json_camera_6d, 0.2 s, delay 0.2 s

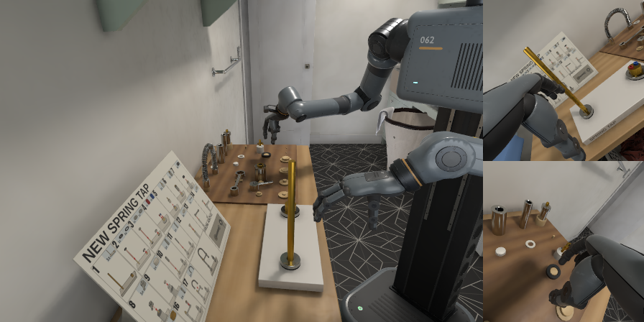R 123 -98 1236, -6 91 40, -26 -41 88, 31, tips 17 14 124, 26 79 125, 6 44 75, -13 40 67. L 224 119 623, -20 86 47, 95 28 -11, 96, tips 17 13 122, 29 -106 123, 6 -107 125, -18 -107 121. Base. Camera 570, -6 -90 -42
{"right": {"position": [0.123, -0.098, 1.236], "rotation": [-0.963, 0.052, -0.264, -0.262, -0.406, 0.876], "gripper": 0.031, "thumb": [0.017, 0.014, 0.124], "index": [0.026, 0.079, 0.125], "middle": [0.006, 0.044, 0.075], "ring": [-0.013, 0.040, 0.067]}, "left": {"position": [0.224, 0.119, 0.623], "rotation": [0.227, -0.423, 0.877, 0.953, 0.280, -0.112], "gripper": 0.096, "thumb": [0.017, 0.013, 0.122], "index": [0.029, -0.106, 0.123], "middle": [0.006, -0.107, 0.125], "ring": [-0.018, -0.107, 0.121]}, "base": [0.000, 0.000, 0.000]}

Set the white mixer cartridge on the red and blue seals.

{"right": {"position": [0.118, -0.118, 1.329], "rotation": [-0.994, -0.072, -0.086, -0.047, -0.429, 0.902], "gripper": 0.031, "thumb": [0.016, 0.014, 0.124], "index": [0.026, 0.079, 0.125], "middle": [0.006, 0.044, 0.075], "ring": [-0.013, 0.040, 0.067]}, "left": {"position": [0.224, 0.120, 0.623], "rotation": [0.227, -0.423, 0.877, 0.954, 0.280, -0.112], "gripper": 0.096, "thumb": [0.017, 0.013, 0.122], "index": [0.029, -0.106, 0.123], "middle": [0.006, -0.107, 0.125], "ring": [-0.018, -0.107, 0.121]}, "base": [0.000, 0.000, 0.000]}
